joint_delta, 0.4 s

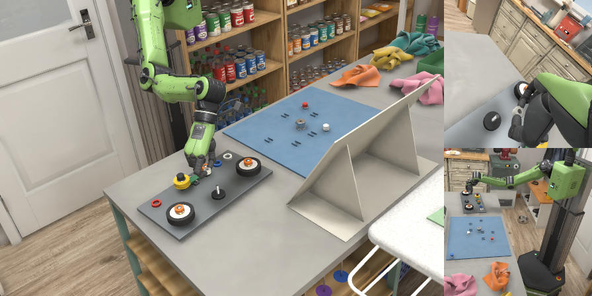R joints 33 41 65 -89 65, 522 -590 88, 0 0 -100, 8 -100 0, 7, tips 18 31 107, 18 60 108, 7 46 63, -10 43 56. Torso joints 697. Base. Camera 1098 -1326 760, -48 69 -54, 85 51 -12

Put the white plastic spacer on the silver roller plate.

R510485463561452493t500504498i501494497m500500500r500500500 B500500500
